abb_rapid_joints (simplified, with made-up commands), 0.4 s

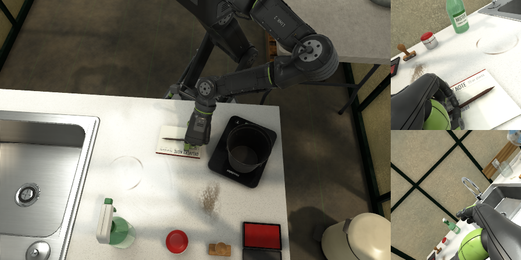R joints 48 38 -3 140 -103 73 -76, 360 -80 412, -1 99 -14, 100 1 -1, 96, tips 15 -12 123, 21 106 124, 4 106 125, -13 107 122, -28 104 102. L joints -51 105 15 130 -155 57 -53, 394 364 4, 15 -19 -97, -75 -66 1, 0, tips 18 -35 107, 19 -50 108, 7 -45 62, -10 -43 56, -22 -42 51. Torso joints 474. Camera 642 687 891, -30 -34 -89, -75 66 0
T_ROB_R: MoveAbsJ [47.5,38.1,-2.5,140.3,-103.3,73.2,-76.1], v10, fine, tool0;
T_ROB_R: g_MoveTo 96.0;
T_ROB_R: Set_thumb [14.9,-12.0,123.1];
T_ROB_R: Set_index [21.1,105.6,124.2];
T_ROB_R: Set_middle [3.9,106.3,125.3];
T_ROB_R: Set_ring [-12.6,106.7,121.6];
T_ROB_R: Set_little [-28.2,104.3,102.2];
T_ROB_L: MoveAbsJ [-51.5,104.8,15.2,129.9,-155.0,56.8,-52.9], v10, fine, tool0;
T_ROB_L: g_MoveTo 0.0;
T_ROB_L: Set_thumb [17.8,-34.9,106.6];
T_ROB_L: Set_index [19.3,-50.1,107.7];
T_ROB_L: Set_middle [6.7,-44.7,62.4];
T_ROB_L: Set_ring [-10.0,-43.0,55.6];
T_ROB_L: Set_little [-22.1,-41.8,51.0];
Set_torso [474.4];

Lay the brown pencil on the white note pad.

T_ROB_L: MoveAbsJ [-52.2,105.0,15.4,129.7,-155.5,56.6,-52.4], v10, fine, tool0;
T_ROB_L: Set_thumb [18.8,-39.9,104.6];
T_ROB_L: Set_index [20.4,-44.1,103.5];
T_ROB_L: Set_middle [6.7,-44.8,63.2];
T_ROB_L: Set_ring [-10.1,-43.1,55.2];
T_ROB_L: Set_little [-21.7,-41.8,51.1];
